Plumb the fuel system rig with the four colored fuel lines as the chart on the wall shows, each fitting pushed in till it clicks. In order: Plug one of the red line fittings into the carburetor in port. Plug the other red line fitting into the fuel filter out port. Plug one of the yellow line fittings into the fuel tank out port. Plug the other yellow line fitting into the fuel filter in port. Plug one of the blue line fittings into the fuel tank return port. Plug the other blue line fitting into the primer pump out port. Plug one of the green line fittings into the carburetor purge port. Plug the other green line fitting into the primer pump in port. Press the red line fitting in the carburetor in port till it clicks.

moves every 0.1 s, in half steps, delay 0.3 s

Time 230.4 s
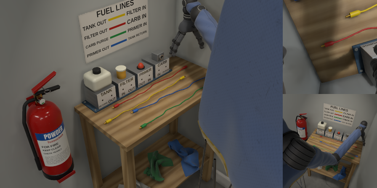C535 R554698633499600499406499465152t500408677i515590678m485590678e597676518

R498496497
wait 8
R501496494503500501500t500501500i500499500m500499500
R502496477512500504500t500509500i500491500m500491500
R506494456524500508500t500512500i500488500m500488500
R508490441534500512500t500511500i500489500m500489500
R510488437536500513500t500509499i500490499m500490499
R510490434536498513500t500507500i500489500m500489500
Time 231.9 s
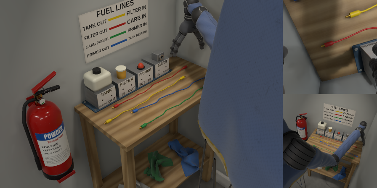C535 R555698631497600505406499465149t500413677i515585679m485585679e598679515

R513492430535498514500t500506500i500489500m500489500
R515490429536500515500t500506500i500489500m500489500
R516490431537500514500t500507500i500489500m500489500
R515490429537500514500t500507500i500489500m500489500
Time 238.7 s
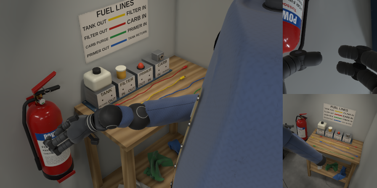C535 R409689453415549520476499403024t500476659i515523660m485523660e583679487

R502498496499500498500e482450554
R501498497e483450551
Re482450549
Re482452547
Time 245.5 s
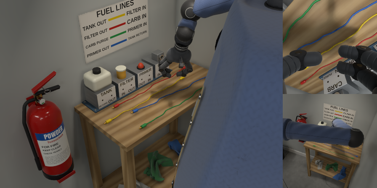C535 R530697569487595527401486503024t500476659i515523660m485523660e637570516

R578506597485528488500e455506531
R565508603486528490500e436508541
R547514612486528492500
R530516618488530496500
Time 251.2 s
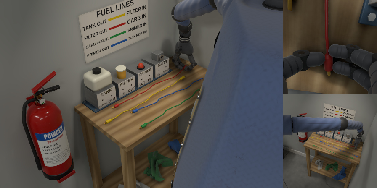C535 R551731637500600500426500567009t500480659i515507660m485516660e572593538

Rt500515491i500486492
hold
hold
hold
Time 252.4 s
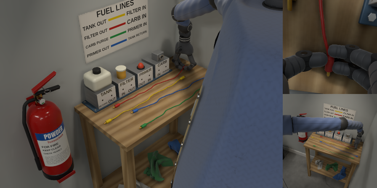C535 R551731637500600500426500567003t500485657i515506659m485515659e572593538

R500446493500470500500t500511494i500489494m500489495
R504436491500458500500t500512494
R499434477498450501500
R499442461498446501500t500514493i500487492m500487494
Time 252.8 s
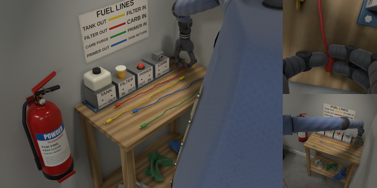C535 R551725637500600500422500563003t500485657i515506660m485515659e576589538

R497456443498444501500t500516491i500485491m500485493
R497472431497444499500t500516490i500484490m500485492
R495482425497444499500t500516490m500484492
R491486425498446501500
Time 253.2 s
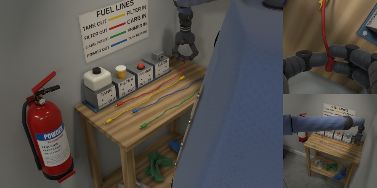C535 R550713633500600501406500533003t500485657i515506661m485515660e587580537

R487490428498446501500
R478490428497444502500
R468492435496446500500
R460494440497446499500
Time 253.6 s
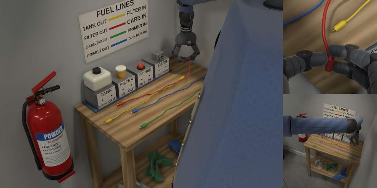C535 R549709620501600501400501493002t500485657i515506661m485514660e603576533

R449498449498444501500
R443502458498446501500
R439512470498450501500
R440524484498460501500
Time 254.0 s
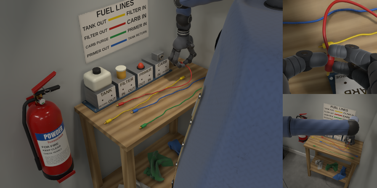C535 R543708606501600500411501454002t500485657i515506661m485514660e609575531

R450538499498476501500
R461546510t500515491i500486491m500485492e430514523
R474540514t500514492i500487492m500487493e440508517
R484524512m500486493
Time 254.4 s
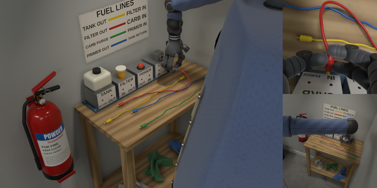C535 R531711600500600500433500426002t500485657i515505661m485514660e603576533

R496510505t500516491i500485490m500485492
Rt500515491
Rt500512494i500488493m500488494
hold
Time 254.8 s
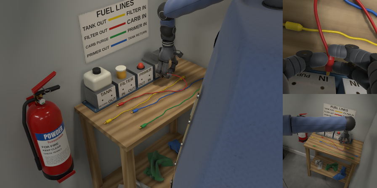C535 R524720603500600499436500423002t500485657i515506661m485514660e593578536

hold
hold
hold
R501496497
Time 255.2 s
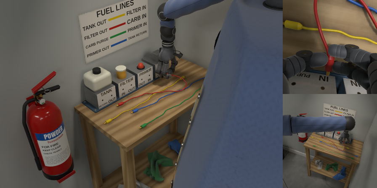C535 R524720603500600500436500423003t500485658i515506661m485514661e592578536

hold
R498496501
R494494506503502501500
R490494511504504502500
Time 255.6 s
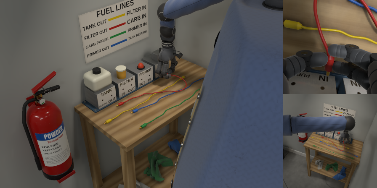C535 R524720603500600500436500423003t500485658i515506662m485514661e592578536

R490494514504506502500
R488496515504506502500
R488496515504504502500
R490496511
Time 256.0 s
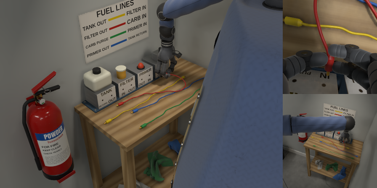C535 R523720605499600501435500424003t500485658i515506662m485514661e591578536

R491496508501502502500
R492496505
R494496506
R495496503
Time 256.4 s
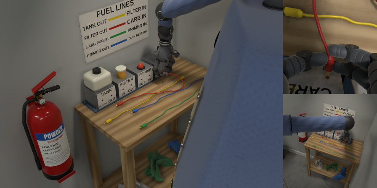C535 R520720608498600503432501426003t500485658i515506662m485514661e589578537

Rt500514492i500486490m500487493
Rt500516491i500484489m500485492
Rt500517490i500483488m500484492
hold
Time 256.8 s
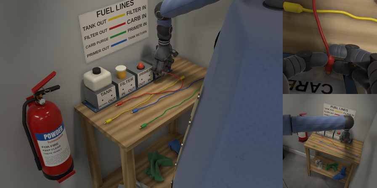C535 R519720610497600503432500427003t500485658i515507663m485514660e587579537

hold
hold
hold
hold
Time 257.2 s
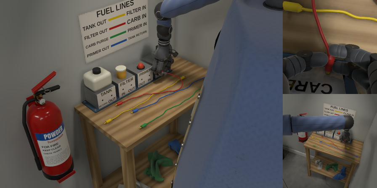C535 R519720610497600503432500427002t500486658i515507662m485514660e587579537

hold
R497496502
R494494506
R490494511
R489494512
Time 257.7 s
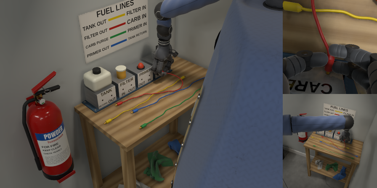C535 R519720610497600503432500427002t500486658i515507662m485514660e587579537

R487494513
R484494515
R487496513
R485494514
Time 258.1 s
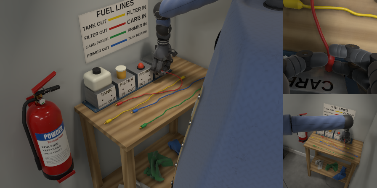C535 R518720611498600503432500427002t500486658i515507662m485514661e585579538

R485492514
hold
R488494510
R492494505
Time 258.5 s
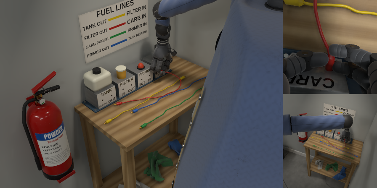C535 R517720612498600503432501427002t500486658i515507662m485515661e584579538

R497496502
R497496499
R497496499
hold
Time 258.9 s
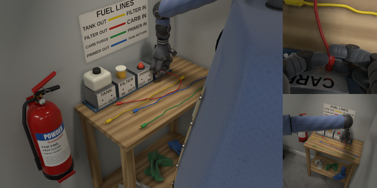C535 R517720612497600503432501427002t500486658i515507662m485515661e584579538

hold
R498496497t500514492i500485490m500485492
R500496496t500505496i500498494m500494495
Rt500494501i500512498m500504498
Rt500490502i500512498m500508499
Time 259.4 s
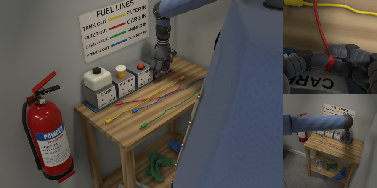C535 R517720612497600503432501427002t500486658i515507662m485515661e585579538

R502494496t500490502i500513497m500509500
Ri500508499m500508501
Rt500498500i500504500m500505501
Rm500501500
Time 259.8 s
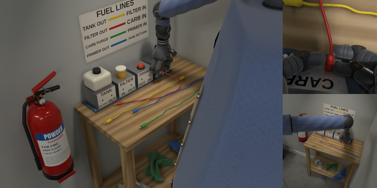C535 R517720612497600503432500427016t500479659i515517661m485519659e585579538

Rm500498500
R502496496t500501500
hold
hold
hold
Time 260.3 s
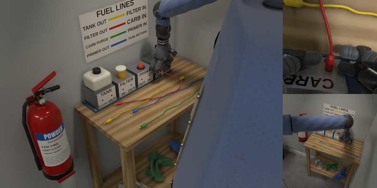C535 R517720611497600503432500427025t500475659i515523660m485524660e585579538

R504482495t500491500i500508500m500509500
R506468491500498500500t500486504i500517508m500517508
R510460489500496500500t500482513i500523518m500524518
R509460485498494501500t500481516i500519516m500519516
R509454480497488499500i500511509
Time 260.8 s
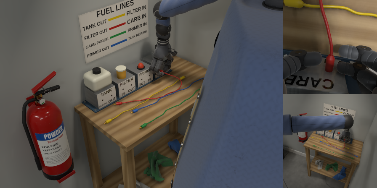C535 R518719611497600503432500427027t500475659i515524660m485524660e586579537

R506448475496484500500t500493506i500504503m500504503
R488454458494480502500i500502501
R469466439493476500500
R445476421493470500500t500499500
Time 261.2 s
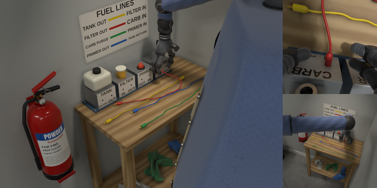C535 R520711609497600502436500424073t500452674i515548677m485548677e593577536

R431484409490466499500
R424488402488462500500e457496515
R420486399488462500500
R419484398489462502500
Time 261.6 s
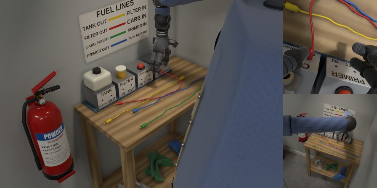C535 R515704600496600499447497415077t500450676i515550678m485550678e596575535

R420486396488460500500
R420486396488460500500
R423488400488464500500
R430490412489468502500e436496512
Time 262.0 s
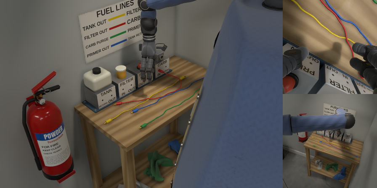C535 R497701577498600491475491404078t500449677i515550678m485550678e589574537

R439490422491470501500
R453490440494476502500
R467492455494484502500
R484494475496492500500
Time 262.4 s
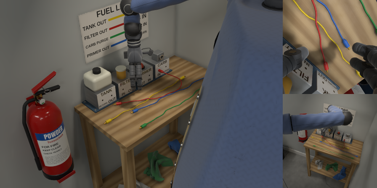C535 R481700556501599484502484401078t500449677i515550678m485550678e577574539

hold
hold
hold
hold
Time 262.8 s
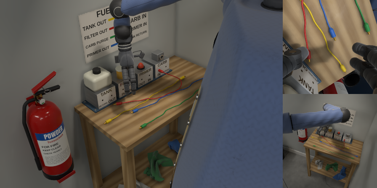C535 R474698547503598481514480403078t500449677i515550678m485550678e570574540

hold
hold
R501496497
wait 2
R499518498
R496542498
R494568499
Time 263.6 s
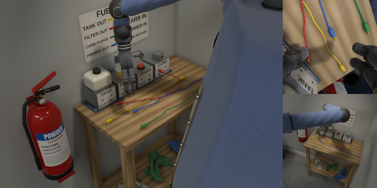C535 R474698547503598480515480403078t500449677i515550678m485550678e570574540

R496578500
R498576497501500502500
R501564497e474520500
R501540497
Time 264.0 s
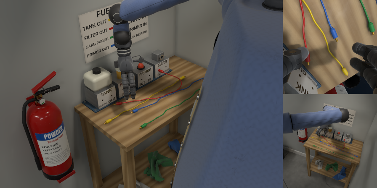C535 R473707547504598480514480403078t500449677i515550678m485550678e566576540

R501520497
R502508496
hold
hold
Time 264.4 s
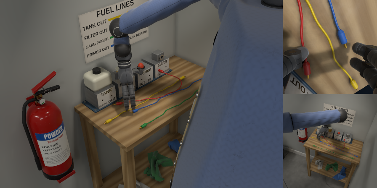C535 R472721547503598480515480403078t500449677i515550678m485550678e561580540

hold
hold
hold
hold
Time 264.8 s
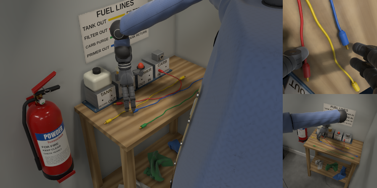C535 R472722547503598480515480403078t500449677i515550678m485550678e561581540

Rt500499500
R502498496t500499499
hold
R503498498
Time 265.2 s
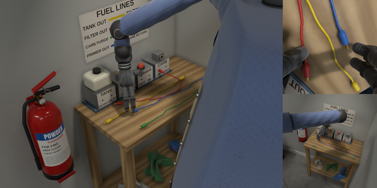C535 R472722547503598480515480403078t500449677i515550678m485550678e561581540

R510498501
R518500503
R528500503
R535498506t500500501
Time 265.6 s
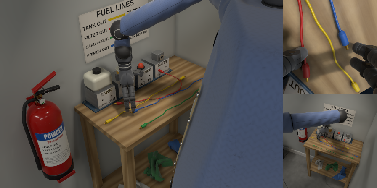C535 R472723547503598480515480403079t500448676i515550678m485550678e561581540

R538498507
R540498508
R539498506
R539500506
